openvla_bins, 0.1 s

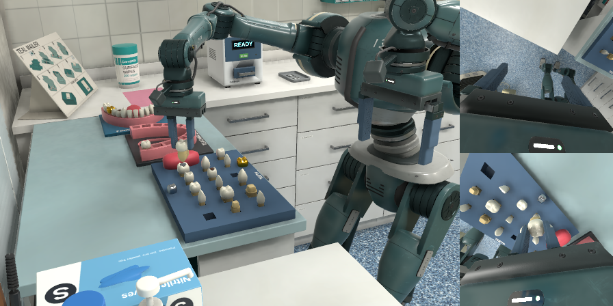R -111 -23 1054, 3 92 39, -98 -6 21, 28. L 261 -15 718, 3 92 40, -52 -32 79, 110. Base. Camera 530, -3 -92 -40

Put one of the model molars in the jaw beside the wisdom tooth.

122 122 141 129 142 133 3 128 128 128 128 128 128 255 128 128 128
